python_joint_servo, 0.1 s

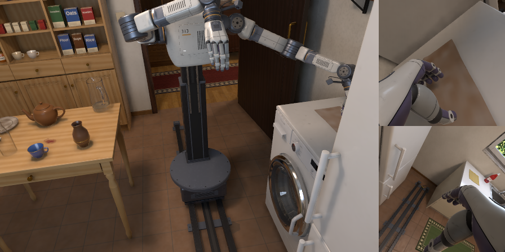R joints 110 12 -80 83 -108 94 -112, 591 25 1299, 0 0 -100, 100 0 0, 96, tips 15 -12 123, 21 106 124, 4 106 125, -13 107 122, -28 104 102. L joints 21 62 -11 57 76 -52 -25, 538 658 912, 0 0 -100, -100 -7 0, 74, tips 15 -3 124, 21 -91 126, 4 -91 125, -13 -92 121, -28 -92 108. Torso joints 782. Base. Camera 1537 -205 1678, -82 8 -56, 15 99 -7
right.servo_j([1.912, 0.218, -1.391, 1.441, -1.881, 1.639, -1.957])
right.gripper.move(0.096)
right.move_thumb(0.015, -0.012, 0.123)
right.move_index(0.021, 0.106, 0.124)
right.move_middle(0.004, 0.106, 0.125)
right.move_ring(-0.013, 0.107, 0.122)
right.move_little(-0.028, 0.104, 0.102)
left.servo_j([0.374, 1.077, -0.185, 1.000, 1.330, -0.910, -0.445])
left.gripper.move(0.074)
left.move_thumb(0.015, -0.003, 0.124)
left.move_index(0.021, -0.091, 0.126)
left.move_middle(0.004, -0.091, 0.125)
left.move_ring(-0.013, -0.092, 0.121)
left.move_little(-0.028, -0.092, 0.108)
torso.move(0.782)
base.move(0.000, 0.000, 0.000)

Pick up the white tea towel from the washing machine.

right.servo_j([1.912, 0.219, -1.390, 1.442, -1.881, 1.639, -1.956])
left.servo_j([0.442, 1.020, -0.200, 0.865, 1.331, -0.890, -0.560])
left.move_thumb(0.014, -0.003, 0.124)
left.move_ring(-0.013, -0.091, 0.121)
